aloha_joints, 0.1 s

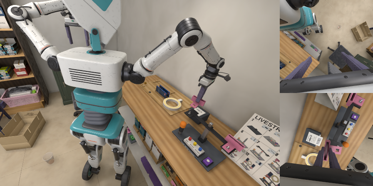R joints 16 143 -67 98 -31 58 74, 163 -641 248, 3 3 -100, -82 57 -1, 19. L joints -11 135 45 100 -40 104 -141, 339 281 472, 0 0 -100, 0 100 0, 128. Torso joints 400. Base. Camera -566 -356 720, 82 13 -56, 19 -98 6
[-0.190, 2.348, 0.785, 1.743, -0.704, 1.811, -2.462, 1.00, 0.275, 2.495, -1.174, 1.716, -0.547, 1.009, 1.292, 0.15, 0.400, 0.000, 0.000, 0.000]

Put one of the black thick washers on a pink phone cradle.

[-0.190, 2.348, 0.785, 1.743, -0.704, 1.811, -2.462, 1.00, 0.261, 2.521, -1.220, 1.744, -0.506, 0.971, 1.393, 0.08, 0.400, 0.000, 0.000, 0.000]
